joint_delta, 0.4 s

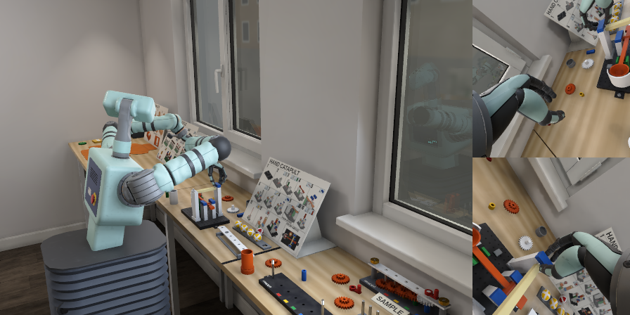R joints 119 24 -86 93 104 -101 119, 500 86 165, -5 -15 -99, 99 10 -6, 17, tips 14 26 104, 20 56 104, 3 55 104. L joints 50 101 -26 110 124 -68 18, 501 353 218, 0 0 -100, -86 50 0, 28, tips 13 -19 104, 17 -60 105, 4 -60 105. Torso joints 169. Base. Camera -274 -1656 816, 43 86 -27, 89 -46 -3

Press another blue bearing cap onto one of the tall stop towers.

R520504488526461493540509t499494500i498502500m500503501 L500500500500500500500499t501500500i500500500m500500500 B500500500
